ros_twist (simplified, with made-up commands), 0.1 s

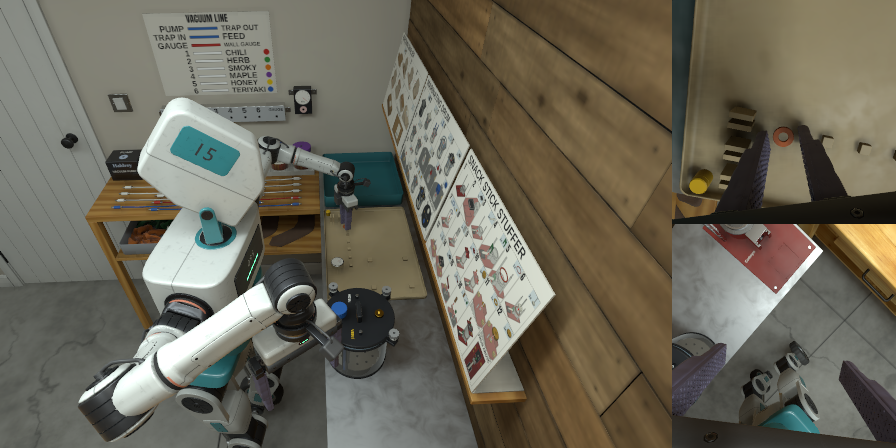R 359 -338 1294, 0 0 -100, -72 -70 0, 128. L 324 582 871, 0 0 -100, 52 -85 0, 33. Base. Camera 481 -702 1997, -11 75 -66, 99 15 -1

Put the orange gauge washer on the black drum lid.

right_twist: {linear: {x: 0.000, y: 0.000, z: 0.000}, angular: {x: 0.00, y: 0.00, z: 0.00}}
right_gripper: {position: 0.128}
left_twist: {linear: {x: -0.001, y: 0.002, z: -0.013}, angular: {x: 0.00, y: 0.00, z: 0.00}}
left_gripper: {position: 0.033}
cmd_vel: {linear: {x: 0.000, y: 0.000}, angular: {z: 0.00}}
